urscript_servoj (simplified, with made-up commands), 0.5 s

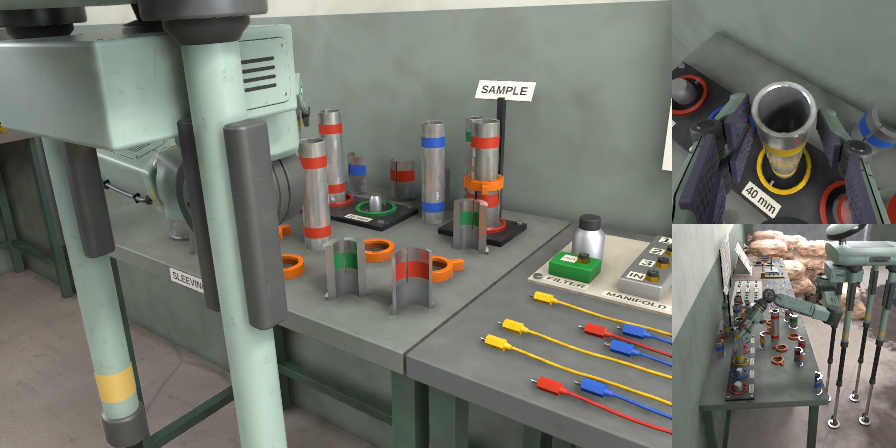R joints -90 88 72 99 124 70 136, 761 450 173, 63 45 -63, 57 -82 -1, 53. Torso joints 615. Base. Camera -200 -517 412, 70 62 -34, 65 -76 -5
servoj([-1.5668, 1.5314, 1.2620, 1.7309, 2.1724, 1.2295, 2.3688])
rq_move(142)
set_torso([0.615])
set_base([0.000, 0.000, 0.0000])

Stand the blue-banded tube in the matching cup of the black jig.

servoj([-1.6377, 1.5766, 1.1963, 1.8624, 2.0913, 1.3179, 2.3210])
